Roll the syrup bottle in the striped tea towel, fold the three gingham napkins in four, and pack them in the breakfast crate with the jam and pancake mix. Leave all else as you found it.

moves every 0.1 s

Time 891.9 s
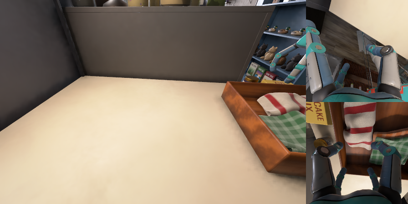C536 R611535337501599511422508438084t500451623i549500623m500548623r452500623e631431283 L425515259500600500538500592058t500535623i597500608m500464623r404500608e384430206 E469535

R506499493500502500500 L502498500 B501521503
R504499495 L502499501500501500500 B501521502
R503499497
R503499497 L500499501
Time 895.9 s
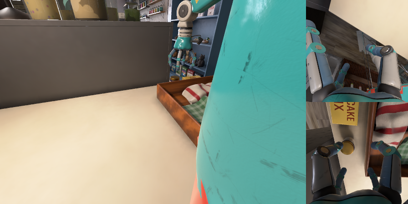C532 R537539402499600502458501409084t500451623i549500623m500548623r452500623e581453351 L419517218500600500491500600058t500535623i597500608m500464623r404500608e408432153 E441531

R495505511
R496506509499500499500
R497507508
R498507507
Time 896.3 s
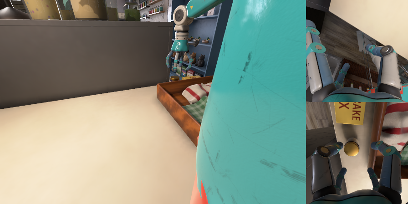C532 R535542406500600500458500409084t500451623i549500623m500548623r452500623e578459354 L419517218500600500491500600058t500535623i597500608m500464623r404500608e408432153 E441531

R499507506500500500500
R499504503
hold
R501499500500500500500
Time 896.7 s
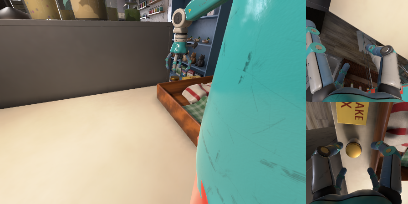C532 R534544407500600500458500409084t500451623i549500623m500548623r452500623e576462355 L419517218500600500491500600058t500535623i597500608m500464623r404500608e408432153 E441531

hold
hold
hold
hold
